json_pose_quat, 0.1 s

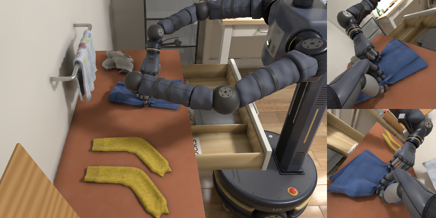R 597 -5 768, 1 0 -100, 20 98 1, 0, tips 17 40 123, 21 55 125, 8 51 126, -12 47 122, -28 50 109. L 626 107 768, -1 -14 -99, 14 98 -14, 13, tips 14 -27 125, 21 -56 125, 4 -54 125, -12 -61 121, -28 -60 109. Base. Camera 573 1121 1550, -1 -77 -63, -100 1 0
{"right": {"position": [0.597, -0.005, 0.768], "rotation": [0.003, 0.101, 0.995, 0.003], "gripper": 0.000, "thumb": [0.017, 0.040, 0.123], "index": [0.021, 0.055, 0.125], "middle": [0.008, 0.051, 0.126], "ring": [-0.012, 0.047, 0.122], "little": [-0.028, 0.050, 0.109]}, "left": {"position": [0.626, 0.107, 0.768], "rotation": [0.002, -0.071, -0.995, 0.068], "gripper": 0.013, "thumb": [0.014, -0.027, 0.125], "index": [0.021, -0.056, 0.125], "middle": [0.004, -0.054, 0.125], "ring": [-0.012, -0.061, 0.121], "little": [-0.028, -0.060, 0.109]}, "base": [0.000, 0.000, 0.000]}

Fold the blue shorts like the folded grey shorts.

{"right": {"position": [0.597, -0.005, 0.763], "rotation": [0.000, 0.101, 0.995, 0.001], "thumb": [0.021, 0.076, 0.103], "index": [0.020, 0.035, 0.116], "middle": [0.005, 0.038, 0.119], "ring": [-0.012, 0.048, 0.121]}, "left": {"position": [0.626, 0.103, 0.763], "rotation": [0.004, -0.072, -0.995, 0.071], "gripper": 0.002, "thumb": [0.015, -0.034, 0.125], "index": [0.021, -0.052, 0.126], "middle": [0.004, -0.049, 0.125], "ring": [-0.012, -0.057, 0.121], "little": [-0.028, -0.055, 0.109]}}
